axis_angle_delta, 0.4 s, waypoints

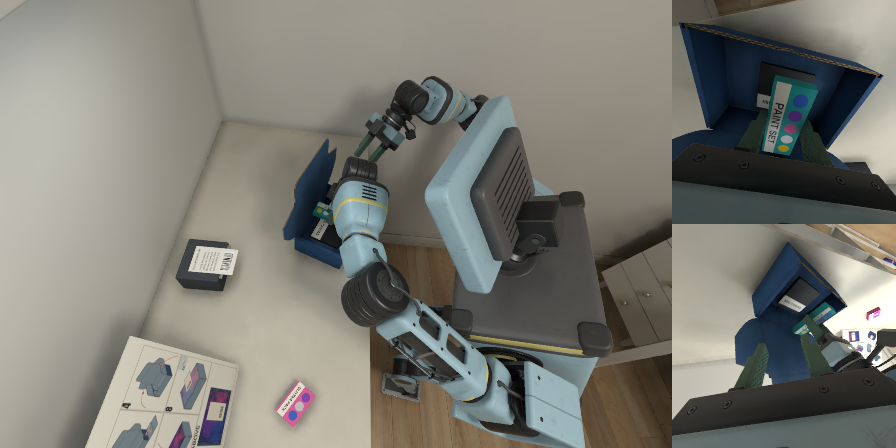R 495 -278 212, 37 51 -77, -71 70 12, 47. L 528 -121 113, 20 -2 -98, 12 99 0, 44. Base. Camera 448 401 863, 7 -55 -83, -95 -29 11

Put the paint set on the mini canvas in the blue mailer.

right position: 6.4 -1.6 4.3; rotation: 0.22 -0.21 0.95 27.9
left position: 0.0 -0.6 0.0; rotation: -0.77 -0.64 -0.08 0.2; gripper: 3.6
base: 0.0 0.0 0.0
